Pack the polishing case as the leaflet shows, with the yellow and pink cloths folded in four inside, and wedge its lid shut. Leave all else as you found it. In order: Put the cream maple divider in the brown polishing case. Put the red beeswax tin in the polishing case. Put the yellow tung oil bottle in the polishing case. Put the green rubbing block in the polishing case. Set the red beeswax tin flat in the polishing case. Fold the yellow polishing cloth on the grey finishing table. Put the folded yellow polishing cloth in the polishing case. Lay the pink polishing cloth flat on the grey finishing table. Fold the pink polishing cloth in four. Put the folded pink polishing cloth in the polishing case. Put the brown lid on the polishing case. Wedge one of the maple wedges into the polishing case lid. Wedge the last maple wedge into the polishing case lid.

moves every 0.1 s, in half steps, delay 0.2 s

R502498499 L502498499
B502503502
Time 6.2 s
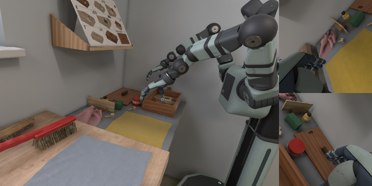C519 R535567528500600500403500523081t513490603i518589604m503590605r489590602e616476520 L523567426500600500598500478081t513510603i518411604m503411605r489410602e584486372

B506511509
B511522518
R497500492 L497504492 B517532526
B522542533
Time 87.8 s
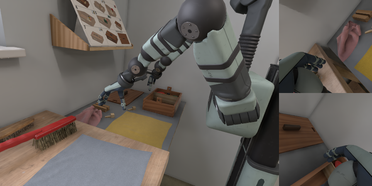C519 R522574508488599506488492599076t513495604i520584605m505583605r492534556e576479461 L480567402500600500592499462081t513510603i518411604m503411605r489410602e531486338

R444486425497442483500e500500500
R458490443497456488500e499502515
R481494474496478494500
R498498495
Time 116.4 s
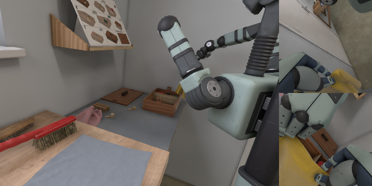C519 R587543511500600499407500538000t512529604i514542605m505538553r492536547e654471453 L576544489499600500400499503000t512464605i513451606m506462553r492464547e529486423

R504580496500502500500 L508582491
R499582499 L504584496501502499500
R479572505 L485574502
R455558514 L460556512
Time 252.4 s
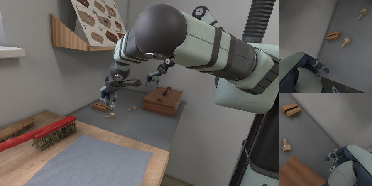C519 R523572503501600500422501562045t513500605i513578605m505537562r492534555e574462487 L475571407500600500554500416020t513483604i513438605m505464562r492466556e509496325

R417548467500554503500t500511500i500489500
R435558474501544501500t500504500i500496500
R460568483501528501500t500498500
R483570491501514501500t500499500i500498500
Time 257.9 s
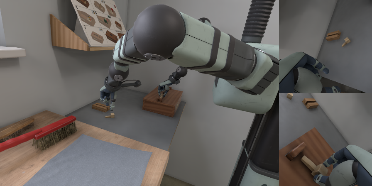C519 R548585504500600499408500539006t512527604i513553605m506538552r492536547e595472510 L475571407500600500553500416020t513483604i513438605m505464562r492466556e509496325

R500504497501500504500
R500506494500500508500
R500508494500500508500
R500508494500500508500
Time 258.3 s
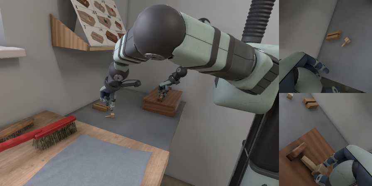C519 R547586504498600500408498539006t512527604i513553605m506538552r492536547e596474511 L475572407500600500554500416020t513483604i513438605m505464562r492466556e509496325

R499504493
R499500490
R499500487
R496500487
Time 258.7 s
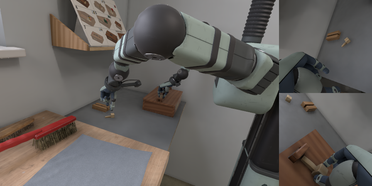C519 R547587503493600499408494539006t512527604i513553605m506538552r492536547e597477513 L475571407500600500554500416020t513483604i513438605m505464562r492466556e509496325

R496500487
R497500489
R497500489
R497500489
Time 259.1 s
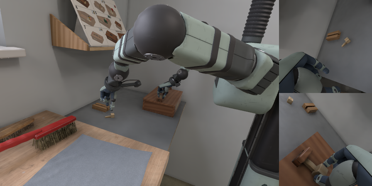C519 R546587501493600499408494539006t512527604i513553605m506538552r492536547e594477513 L475572407500600500554500416020t513483604i513438605m505464562r492466556e509496325

R499500487
R499500487
R497500489
R496500490
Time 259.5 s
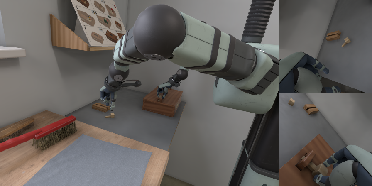C519 R545587498493600499408494539006t512527604i513553605m506538552r492536547e591476511 L475572407500600500554500416020t513483604i513438605m505464562r492466556e509496325

R497500489
R499500490t505529486
R497500489
R497500489
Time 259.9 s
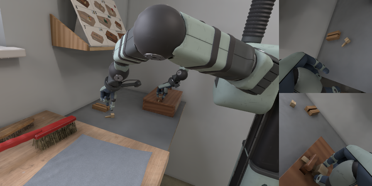C519 R544587496493600499408494539006t512527604i513553605m506538552r492536547e589476510 L475572407500600500554500416020t513483604i513438605m505464562r492466556e509496325

R497500489
R499500490
hold
R503500500
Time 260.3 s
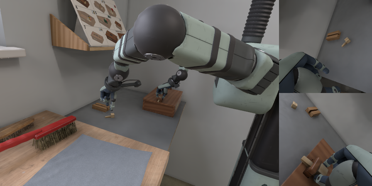C519 R543587494493600499408494539006t512527604i513553605m506538552r492536547e587476509 L475572407500600500554500416020t513483604i513438605m505464562r492466556e509496325

hold
hold
hold
hold
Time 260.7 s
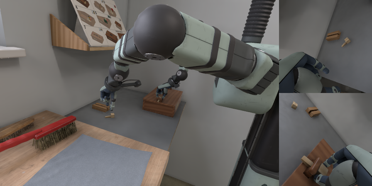C519 R543587494493600499408494539006t512527604i513553605m506538552r492536547e587476509 L475572407500600500554500416020t513483604i513438605m505464562r492466556e509496325

hold
Rt503517494i503482493
Rt500502500i500498500
Rt500499500i500501500
hold
Rt500500499i500500499
Rt500499500i500500499
Rt500496500i500504500
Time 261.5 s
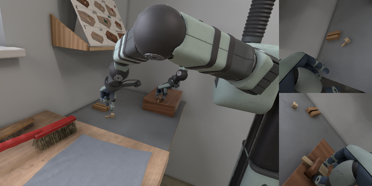C519 R543587494493600499408494539009t512525604i513555605m506538552r492536547e587476509 L475572407500600500554500416020t513483604i513438605m505464562r492466556e509496325

Rt500491500i500508500m500499504r500499504
Rt500489500i500510500m500498506r500497505
Rt501493500i500506500m500499506r500498506
Ri500502500m500500505r500499505
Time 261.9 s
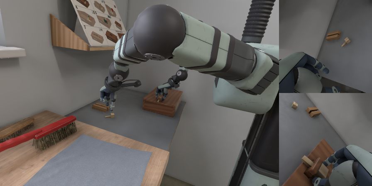C519 R543587494493600499408494539019t512517604i513562605m506537556r492535549e587476509 L475572407500600500554500416020t513483604i513438605m505464562r492466556e509496325

Rm500500504r500500504
Rm500500503
hold
hold
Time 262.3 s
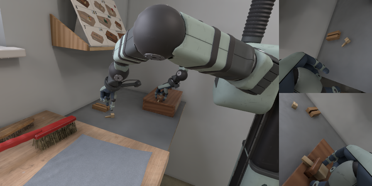C519 R543587494493600499408494539023t513514604i513564605m506536561r492534555e587476509 L475572407500600500554500416020t513483604i513438605m505464562r492466556e509496325

Rm500500501
R499484499501498501500
R494454497503496500500
R483440491506484500500
R462456479511466503500
R445480470516452504500
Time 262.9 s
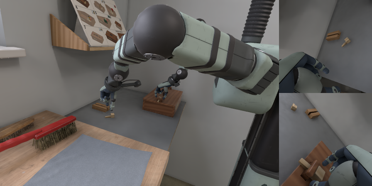C519 R542583494493600500407493537023t513514604i513564605m506536562r492534555e588472507 L475572407500600500554500416020t513483604i513438605m505464562r492466556e509496325

R438496471517446503500
R437506470520444503500
R435512469520442503500
R435516466520440506500
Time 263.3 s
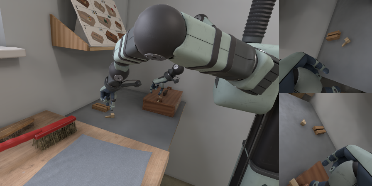C519 R532577489490599508401489507023t513514604i513564605m506536562r492534555e587469504 L475572407500600500554500416020t513483604i513438605m505464562r492466556e509496325

R434518464520438506500
R435522466520438506500
R434524467518440504500
R432526469520440503500
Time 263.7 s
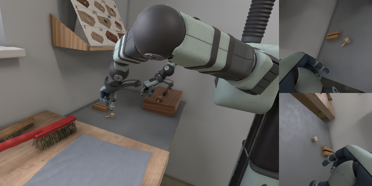C519 R515581482480596518411490457023t513514604i513564605m506536562r492534555e574476500 L475572407500600500554500416020t513483604i513438605m505464562r492466556e509496325

R434524467521440504500
R435522466520440506500
R434522467520438506500
R434524467520438506500
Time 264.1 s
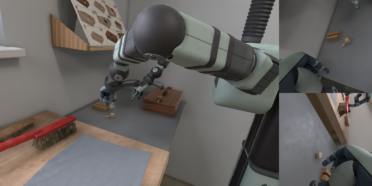C519 R502586476471593521434496425023t513514604i513564605m506536562r492534555e565482495 L475572407500600500554500416020t513483604i513438605m505464562r492466556e509496325

R434526467521440504500
R432528469521440504500
R434530470518440504500
R441528471518446504500
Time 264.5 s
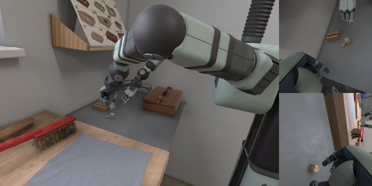C519 R487591469458589519474508404023t513514604i513564605m506536562r492534555e554492486 L475572407500600500554500416020t513483604i513438605m505464562r492466556e509496325

R452522477516456504500
R469514486510472504500
R489506494504486501500
hold
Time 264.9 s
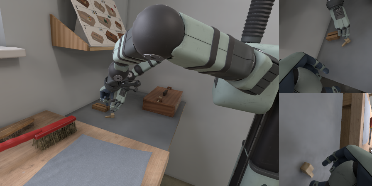C519 R472598463450586512515522404023t513514604i513564605m506536562r492534555e547513476 L475572407500600500554500416020t513483604i513438605m505464562r492466556e509496325

hold
hold
hold
hold
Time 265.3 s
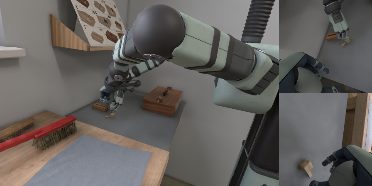C519 R471598462449586511518523404023t513514604i513564605m506536562r492534555e547514476 L475572407500600500554500416020t513483604i513438605m505464562r492466556e509496325

R504498501
hold
hold
R506498500
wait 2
R506508500
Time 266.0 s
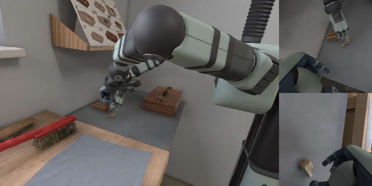C519 R472598462449586511518523404023t513514604i513564605m506536562r492534555e547513476 L475572407500600500554500416020t513483604i513438605m505464562r492466556e509496325

R506522500500500503500
R506530500
R506530500
R506526500
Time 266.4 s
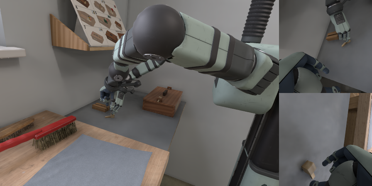C519 R472602462448585511518523404023t513514604i513564605m506536562r492534555e547517476 L475572407500600500554500416020t513483604i513438605m505464562r492466556e509496325

R504522501
R504514499
hold
R503496500
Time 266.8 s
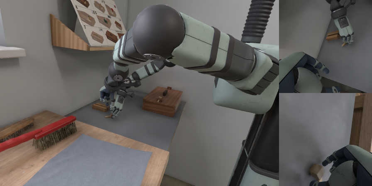C519 R472608463449585511518523404023t513514604i513564605m506536562r492534555e548522475 L475572407500600500554500416020t513483604i513438605m505464562r492466556e509496325

R504496501
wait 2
Rt500503500i500497500
Rt500506500i500494500
Rt500509500i500491500
Rt500511500i501489500
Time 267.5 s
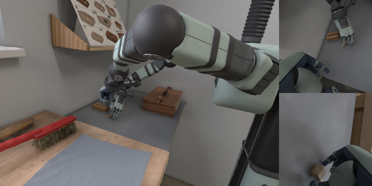C519 R472608463448585511518523404023t513515604i513564605m506536562r492534555e548522475 L475572407500600500554500416020t513483604i513438605m505464562r492466556e509496325

Rt500510500i501492500
Rt500503500i500495500
Rt500504499i500493498
Rt502521492i504477490m500500498r500500498
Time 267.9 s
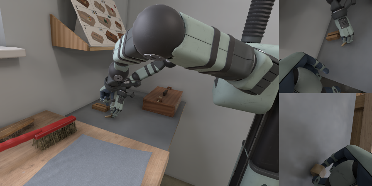C519 R472608463448585511517523404009t513524604i513554606m506536562r492534555e548522475 L475572407500600500554500416020t513483604i513438605m505464562r492466556e509496325

Rt505535481i508465479m500500497
Rt506539477i509463475r500500497
R504482501t506540476i509462474m500500497
R507450504500502500500m500500497r500500498
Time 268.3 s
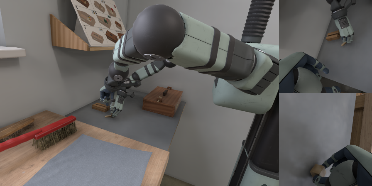C519 R472608463448585511517523404006t513526604i513552605m506536560r492534553e548522475 L475572407500600500554500416020t513483604i513438605m505464562r492466556e509496325

R520428514500512500500t505538477r500500498
R544430536500530500500t505537478i509462475m500500497r500500498
R565440554500544500500t504535480i508463476r500500498e518382510
R580450570500554500500t504533482i508464478m500500497r500500498
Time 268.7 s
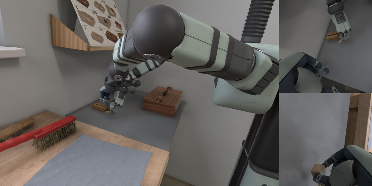C519 R473599464449585513514523404005t513527603i513553605m506536558r492534551e547511476 L475572407500600500553500416020t513483604i513438605m505464562r492466556e509496325

R587458577499560499500i508465479r500501498
R593460582499564499500t504532483i507465480m500500498r500501498
R592462581500564500500t504531484i507466481m500501498
R592466581501564499500
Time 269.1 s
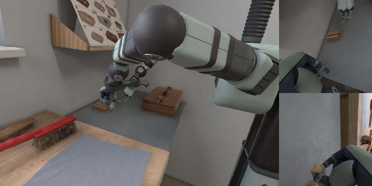C519 R489588478457585531477523405005t513527603i513553605m506537555r492534549e553486480 L475572407500600500554500416020t513483604i513438605m505464562r492466556e509496325

R593470582501566499500t504530485i507467481r500501499
R594474584500566500500t504529486i507467482
R594478587500566500500i506468482
R593482585501566499500t503528486i506468483
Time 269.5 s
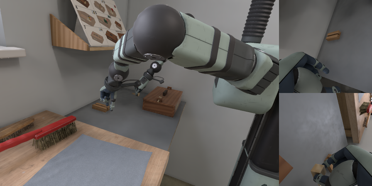C519 R511580498479585548432523430006t513527603i513553605m506537553r492536547e567469485 L475572407500600500554500416020t513483604i513438605m505464562r492466556e509496325

R592482584501566499500
R592482587500566500500
R593482588500568500500
R594486587501568499500t504529486i506468482
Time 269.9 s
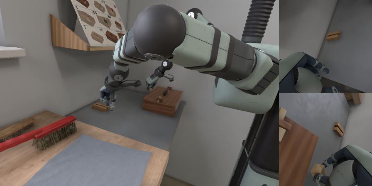C519 R532577516504585552407523470006t513527603i514553605m506537553r492536547e575463488 L475572407500600500554500416020t513483604i513438605m505464562r492466556e509496325

R592488587501566499500
R592490587501566499500
R589494584503562500500
R573514568501550501500
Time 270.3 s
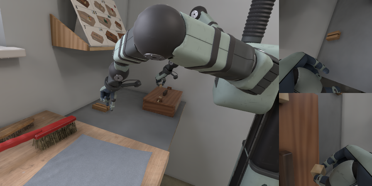C519 R549574532526585546403523512006t512527603i513553605m506537553r492536547e579462490 L475572407500600500554500416020t513483604i513438605m505464562r492466556e509496325

R552534547500536500500
R528546526501520499500
R510544507
R501528499
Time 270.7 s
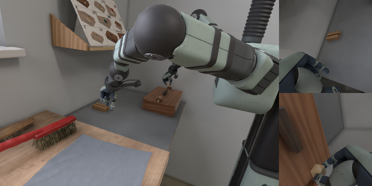C519 R565577546541585533414523547006t512527603i513553605m506537553r492536547e581465496 L475571407500600500554500416020t513483604i513438605m505464562r492466556e509496325

hold
hold
hold
hold
